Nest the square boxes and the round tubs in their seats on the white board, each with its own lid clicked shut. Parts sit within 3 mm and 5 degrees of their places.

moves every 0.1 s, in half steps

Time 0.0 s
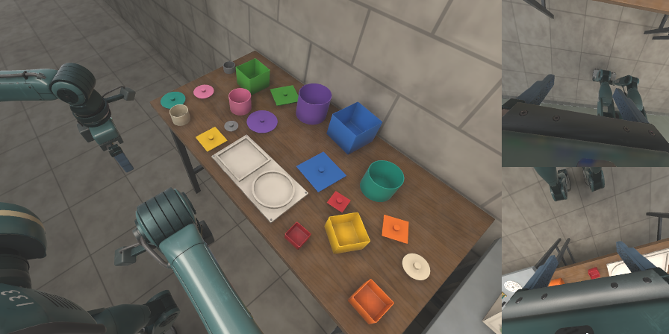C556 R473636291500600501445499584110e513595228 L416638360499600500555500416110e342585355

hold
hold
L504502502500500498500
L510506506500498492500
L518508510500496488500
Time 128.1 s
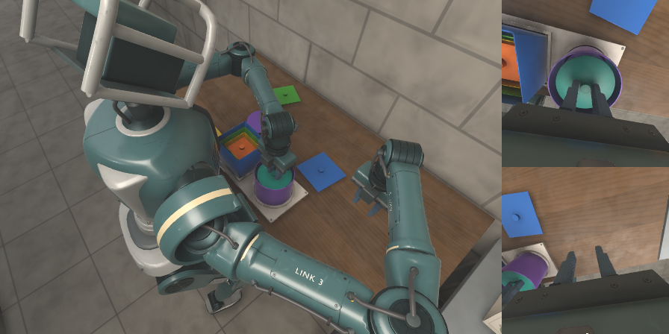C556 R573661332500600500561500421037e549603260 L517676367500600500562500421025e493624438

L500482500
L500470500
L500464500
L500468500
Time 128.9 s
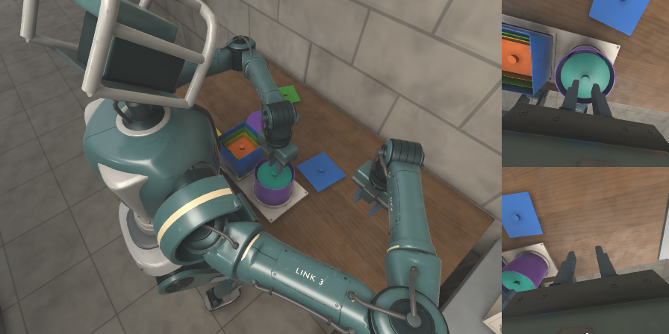C556 R573660332500600500561500421037e549603260 L517668367500600500562500421025e494619438

hold
B500501501
B499506503
B497512507
B495519511
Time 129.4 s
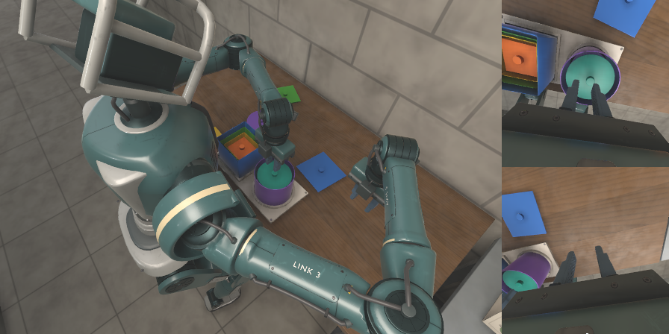C556 R571661336500600500562500421037e549603263 L515668370500600500563500422025e491619440

B494525514
B494529517
B493532519
B492534520
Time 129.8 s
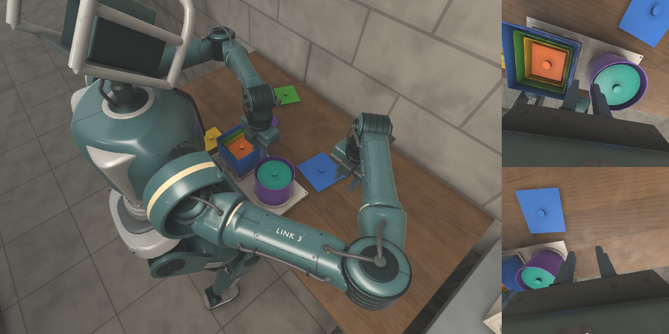C556 R562661352500600500566500425037e544603277 L504668383500600500567500425025e478619451

B492535520
B492535520
B492533519
B493530517
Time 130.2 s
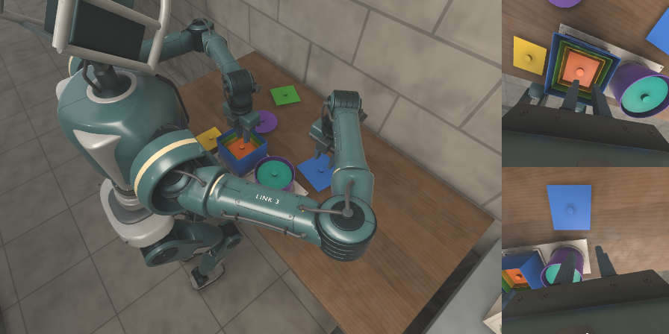C556 R551660370500600500570500429037e538603294 L491668398500600500571500429025e461619464

B494526515
B495521512
B497515509
B499508505
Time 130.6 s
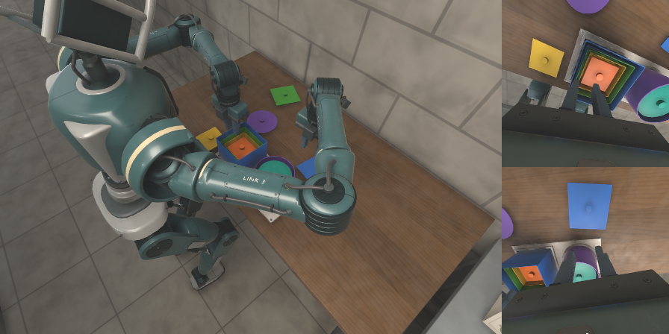C556 R545660380500600500572500431037e533603305 L484668405500600500573500432025e450619472

hold
hold
hold
hold
hold
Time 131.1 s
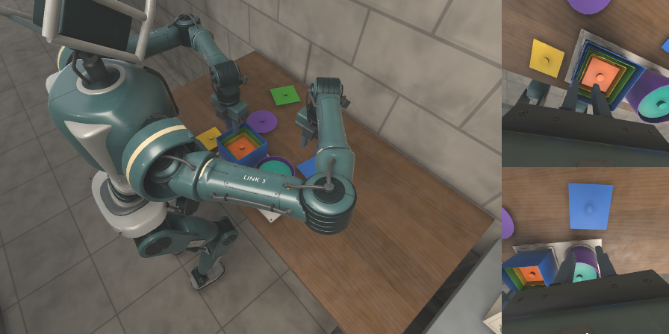C556 R545660380500600500572500431037e533603306 L484668406500600500573500432025e450619472

R494504512 L492498512
R487510528 L483496526500500500513
R475518551 L469494549
R462526573 L454494569
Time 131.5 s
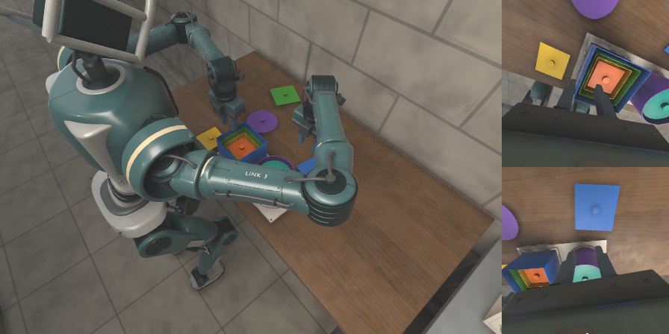C556 R542663386500600500572500431037e534603311 L481667411500600500573500432038e445619477

R456530587 L446492585
R453532593 L442490588
R451532595e509502600 L441490590
R451532595e501500604 L442490588
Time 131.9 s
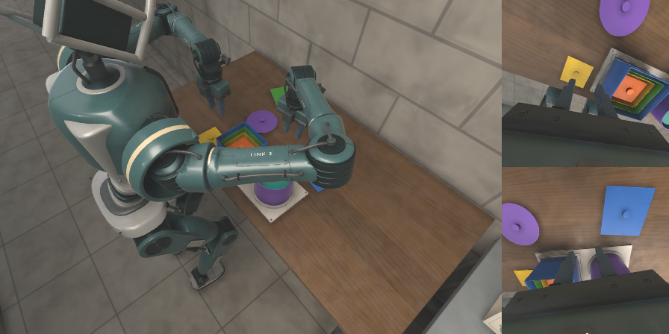C556 R532669405500600500572500431037e538603331 L469665429500600500573499432038e426618491

R451532593 L440490588
R451532593 L439490590
R451532593 L441490590
R453534593 L442490588
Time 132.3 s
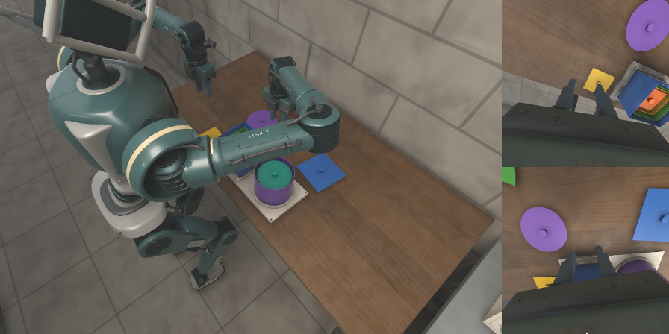C556 R522676425500600500572500431037e536606353 L456663449500600499573499432038e402618500

R453536593 L444490584
R453536591 L448490579
R462536577 L462494557
R472536557 L477496535
